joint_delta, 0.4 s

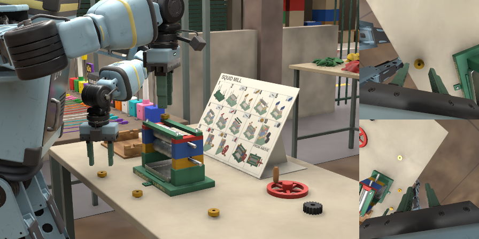R joints 103 68 -78 113 -84 103 61, 397 -357 315, -1 0 -100, -26 -97 0, 30. L joints 89 10 -121 129 59 -74 29, 186 40 51, 1 1 -100, 99 -14 0, 50. Torso joints 502. Base. Camera 421 -1522 544, 1 97 -23, 100 -1 -2

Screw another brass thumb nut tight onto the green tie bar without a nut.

L469490463455460529494500
